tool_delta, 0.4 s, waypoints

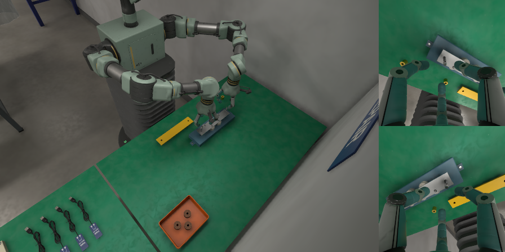R 113 853 653, 0 100 0, -96 0 28, 57, tips 0 -36 146, 32 19 146, -32 19 147. L 248 851 781, 0 100 0, 23 0 -97, 57, tips 0 37 147, 32 -18 147, -32 -18 147. Base. Camera 1787, 4 81 59, 100 -4 0

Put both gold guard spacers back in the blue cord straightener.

R394531501500501501471t500512499i488493499m512492499 L532391501500500501470t500487498i487508498m513508498 B500500500
